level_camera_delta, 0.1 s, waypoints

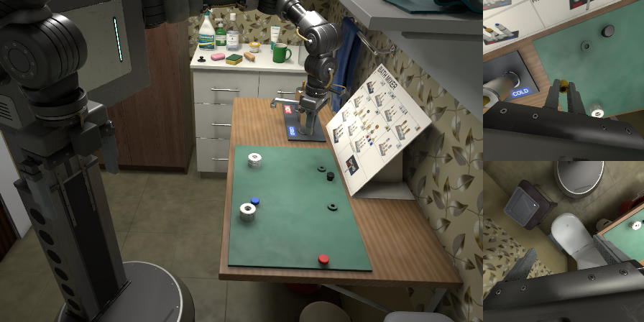R -229 351 417, 0 100 0, 44 0 90, 110. L 243 565 992, 0 100 -1, -53 0 -85, 16. Base. Camera 1561, 2 58 82, 100 -4 0

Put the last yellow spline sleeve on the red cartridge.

R500500499 L490490560501490500493 B500500501
